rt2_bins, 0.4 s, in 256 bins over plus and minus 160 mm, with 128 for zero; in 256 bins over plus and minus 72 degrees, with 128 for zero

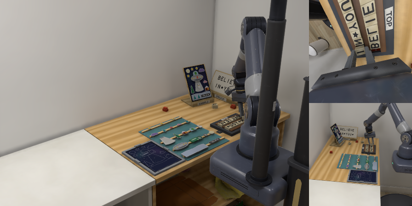R 371 -318 49, -23 0 -97, 97 1 -23, 28. Base. Camera -676 1090 844, 72 -57 -39, -62 -78 -1

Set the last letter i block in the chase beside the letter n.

0 129 128 126 128 122 128 209 128 128 128
